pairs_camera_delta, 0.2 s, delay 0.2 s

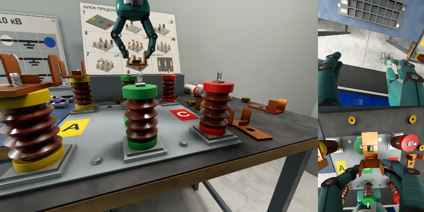R -68 -156 368, 1 95 31, 96 -10 27, 45, tips 0 -31 145, 12 31 146, -12 31 146. L -535 -166 11, 0 96 29, 89 -13 44, 126, tips 0 75 145, 12 -74 147, -12 -74 147. Base. Camera 143, 0 -96 -30

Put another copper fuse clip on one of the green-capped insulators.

R: position x=-3 y=+1 z=-1 rotation rx=+0.3 ry=-0.1 rz=+0.3 grip=-15 thumb thumb_x=+0 thumb_y=+31 thumb_z=-11 index index_x=+0 index_y=-26 index_z=-8 middle middle_x=+0 middle_y=-26 middle_z=-8 | L: position x=+0 y=+1 z=+0 | base forward=+0 left=+0 turn_left=+0.0
